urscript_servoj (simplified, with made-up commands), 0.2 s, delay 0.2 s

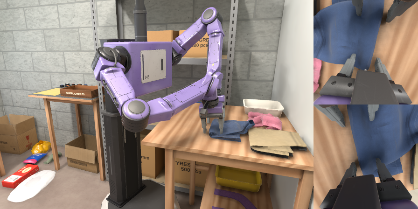R joints 52 22 113 105 -86 -112 2, 437 17 21, 7 20 -98, 95 28 12, 60. L joints 138 15 21 129 -78 -21 17, 401 137 20, 16 -13 -98, -95 -28 -12, 59. Torso joints 708. Base. Camera 763 -835 393, -57 77 -28, 80 59 -1
right: servoj([0.9066, 0.3828, 1.9704, 1.8348, -1.5090, -1.9539, 0.0265])
right: rq_move(92)
left: servoj([2.4061, 0.2610, 0.3695, 2.2562, -1.3650, -0.3643, 0.2970])
left: rq_move(94)
set_torso([0.708])
set_base([0.000, 0.000, 0.0000])

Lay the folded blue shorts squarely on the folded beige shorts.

right: servoj([0.8865, 0.3761, 1.9814, 1.8263, -1.5256, -1.9561, 0.0154])
left: servoj([2.3948, 0.2495, 0.3635, 2.2480, -1.3838, -0.3507, 0.3090])
set_torso([0.707])
set_base([0.000, 0.000, 0.0005])
